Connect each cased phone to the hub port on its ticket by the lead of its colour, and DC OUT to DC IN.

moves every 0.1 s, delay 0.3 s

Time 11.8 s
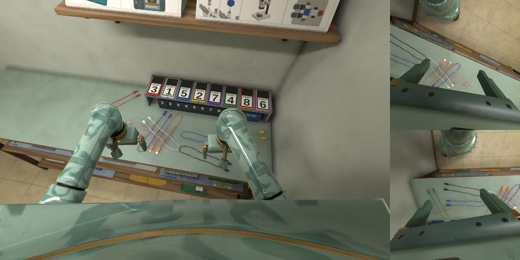C560 R526658314500600500400500497110e558612249 L440662321500600500400500497110e424609251 E499560

hold
R501501504 L499503499
R502502512 L498510498
R503505526502500500500 L495522496502500500500
R504509541505500500500 L491534493505500500500
R506511552508500500500 L489544492508500500500
R507511558512500500500 L488550492512500501500
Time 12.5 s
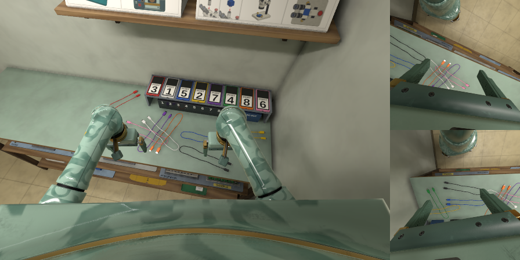C560 R526660322500600502400500497110e559611255 L438670320500600502400500497110e422609249 E499560

R507511558514500500500 L488549492513500501500
R507510555513500500500 L489545492513500500500
R506507543510500501500 L491535493510500500500
R504504528506500501500 L494522495506500500500
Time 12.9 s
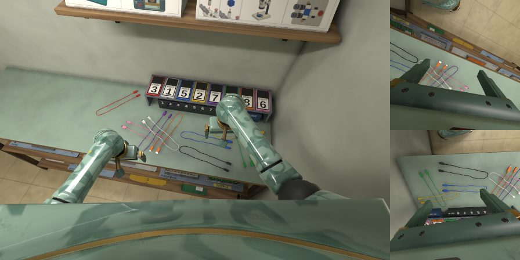C560 R529665347500598518400501497110e562605271 L433691317499598518400500497110e419609242 E499560

R502502514503500500500 L498510497
L500503498
hold
R500500499
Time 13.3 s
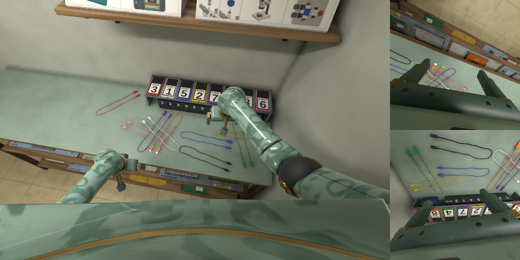C560 R530667357500597525400500497110e562600279 L431699315499597526400500497110e419609240 E499560

R500500500
R499496499500499500500 L499495501
R497489498500497500500 L498488503
R495476495500492500500 L495476505
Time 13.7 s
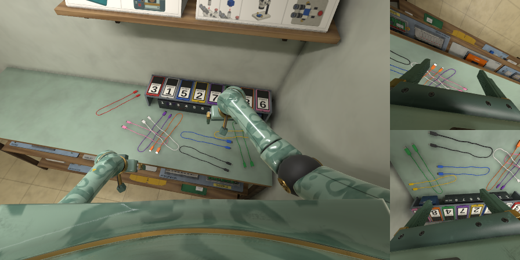C560 R530667358500597526400500497110e562600280 L431700315499597526400500497110e419609240 E499560

R492462492500485500500e510503495 L493461507
R490452490500481500500e510502497 L491451509
R488446489500479500500e505500499 L490446510
R488444489500478500500 L489444511
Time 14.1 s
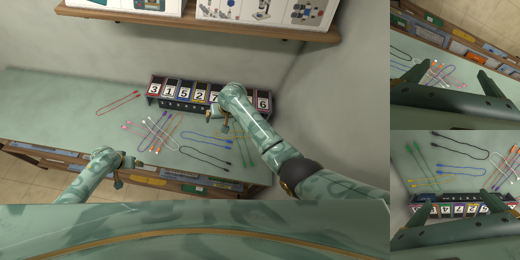C560 R528657355496597526401500484110e564602278 L429689317499597526400500497110e415608237 E499560

R487443489499480500500 L488444511
R487443488499484500500 L489444511
R488443488499487500500 L489443511
R488443489500491500500e481489515 L489443511
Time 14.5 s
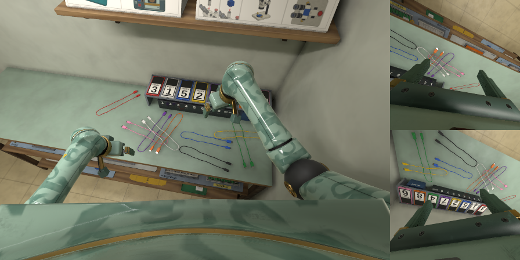C560 R522633350488596523411500455110e564601278 L424665321499597526400500497110e408605237 E499560

R488442490500494500500e504480528 L489443511
R487441491500497500500e537460546 L489443511
R489442490e553440554 L490443512
R492444488e546426550 L490443512500500500500
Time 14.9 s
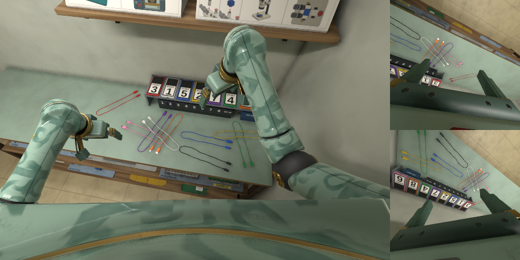C560 R516604345484596522419500441110e561596286 L419637327499597526400500497110e403601243 E499560

R491443488e533421540 L489443511
R490445488e521423529 L488446510
R489449488e510434519 L489451508500500500500
R492461491e500454511 L492462506
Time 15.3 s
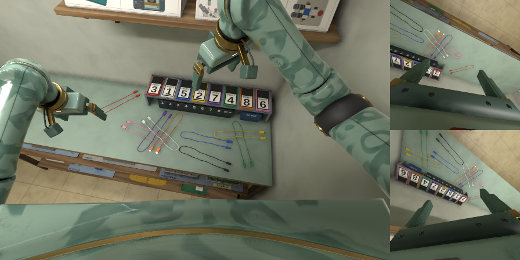C560 R512583340485596522419501441110e578567306 L414615331499597526400500497110e393592254 E499560

R496475495e499474505 L496476504
R499487497e499489502 L499488502
R500494499 L500495501
hold
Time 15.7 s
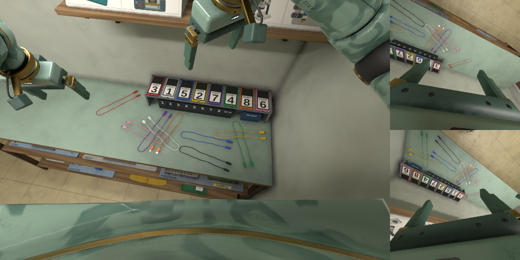C560 R509565337485597521419500441110e581546312 L411598334499597526400500497110e385580262 E499560

hold
hold
R500500499 B501502501
B504506502
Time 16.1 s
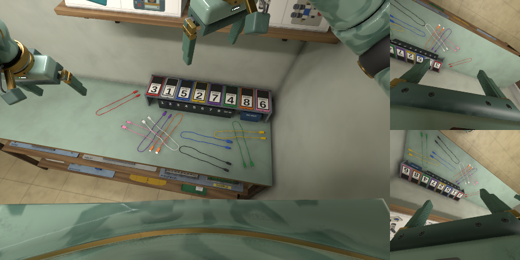C560 R509564337485597521419500441110e581545312 L410597334499597526400500497110e385579262 E499560

B508512504
B511518506
B514524508
L497501501 B518529510
